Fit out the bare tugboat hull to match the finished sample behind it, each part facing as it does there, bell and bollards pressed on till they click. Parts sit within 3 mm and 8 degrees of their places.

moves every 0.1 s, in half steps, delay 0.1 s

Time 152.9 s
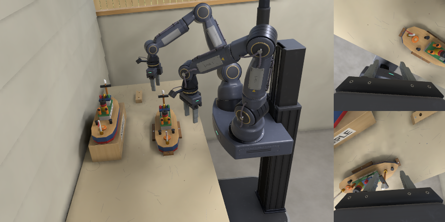C531 R468683622500600500531500595060e536590641 L511678527500600500455500589060e573584493

hold
hold
hold
hold
hold
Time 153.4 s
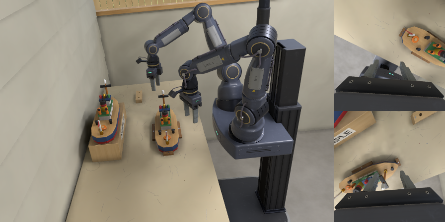C531 R468683622500600500531500595060e536590641 L511678527500600500455500589060e573583493

done
